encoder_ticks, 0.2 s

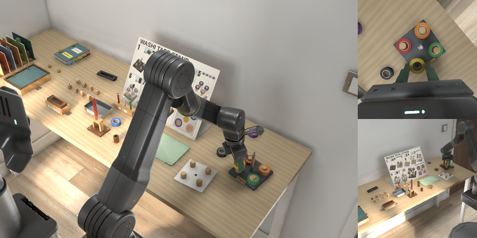R joints 2 44 90 -12 38 47, 593 -113 58, 16 -14 -98, -65 -76 0, 41. Torso joints 426. Base. Camera -324 -536 1126, 60 46 -66, 61 -79 1
2072,2547,3068,1906,2475,2588,41,426,0,0,2048

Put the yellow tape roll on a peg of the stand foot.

2073,2565,3074,1899,2451,2596,36,426,0,0,2048
